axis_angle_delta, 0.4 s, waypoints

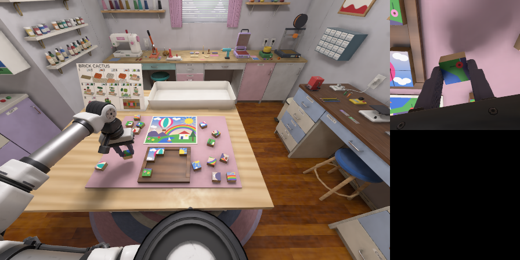R 623 272 86, 0 0 -100, -19 98 0, 35. Base. Camera 251 -6 579, 70 -5 -71, -7 -100 0

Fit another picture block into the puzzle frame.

position: -3.4 -5.9 0.1; rotation: 0.00 0.00 -1.00 47.5; gripper: 3.0
base: 0.0 0.0 0.0
